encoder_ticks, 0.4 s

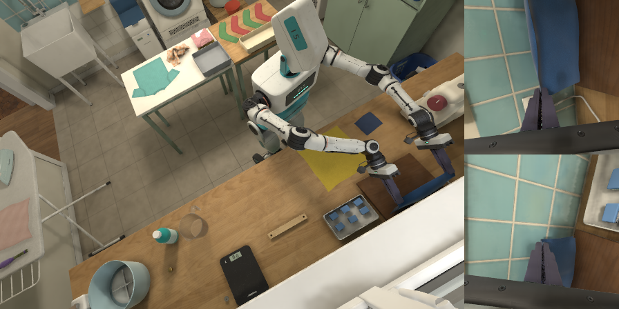R joints 106 3 -121 58 -130 56 2, 794 -89 156, 89 -20 -42, -41 9 -91, 3. L joints 83 20 -71 49 52 -36 -66, 850 160 156, 89 -20 -42, -41 10 -91, 3. Torso joints 314. Base. Camera 611 -614 1230, -41 12 -90, 63 75 -18
3252,2077,675,2705,569,2689,2071,3,2991,2277,1243,2609,2635,1644,1299,3,314,0,0,2048

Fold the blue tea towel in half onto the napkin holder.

3245,2119,703,2836,655,2748,2075,5,2964,2371,1204,2783,2663,1502,1360,6,314,0,0,2048
